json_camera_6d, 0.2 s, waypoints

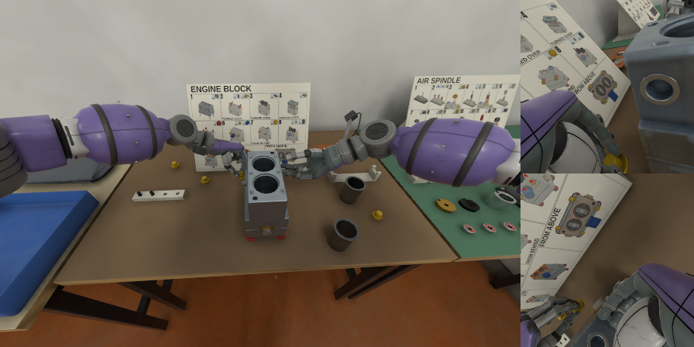R 73 -28 486, -100 5 -4, -1 50 87, 38, tips 15 21 124, 24 73 125, 6 73 125, -10 40 66. L -66 -7 573, 25 77 58, -72 55 -42, 7, tips 16 -35 124, 24 -58 125, 6 -56 125, -10 -42 56. Base. Head 0 45. Camera 1264, 0 -71 -71
{"right": {"position": [0.073, -0.028, 0.486], "rotation": [-0.063, -0.864, 0.499, -0.014, 0.501, 0.865], "gripper": 0.038, "thumb": [0.015, 0.021, 0.124], "index": [0.024, 0.073, 0.125], "middle": [0.006, 0.073, 0.125], "ring": [-0.010, 0.040, 0.066]}, "left": {"position": [-0.066, -0.007, 0.573], "rotation": [0.643, 0.315, -0.698, -0.723, 0.550, -0.417], "gripper": 0.007, "thumb": [0.016, -0.035, 0.124], "index": [0.024, -0.058, 0.125], "middle": [0.006, -0.056, 0.125], "ring": [-0.010, -0.042, 0.056]}, "base": [0.000, 0.000, 0.000], "head": [0.000, 0.785]}

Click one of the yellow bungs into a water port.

{"right": {"position": [0.069, -0.028, 0.486], "rotation": [-0.070, -0.868, 0.491, -0.015, 0.493, 0.870], "gripper": 0.038, "thumb": [0.015, 0.020, 0.124], "index": [0.024, 0.072, 0.125], "middle": [0.006, 0.073, 0.125], "ring": [-0.010, 0.040, 0.066]}, "left": {"position": [-0.076, -0.010, 0.545], "rotation": [0.626, -0.102, -0.773, -0.503, 0.704, -0.501], "gripper": 0.000, "thumb": [0.016, -0.050, 0.119], "index": [0.022, -0.050, 0.123], "middle": [0.005, -0.046, 0.120], "ring": [-0.010, -0.042, 0.056]}, "base": [0.000, 0.000, 0.000], "head": [0.000, 0.783]}
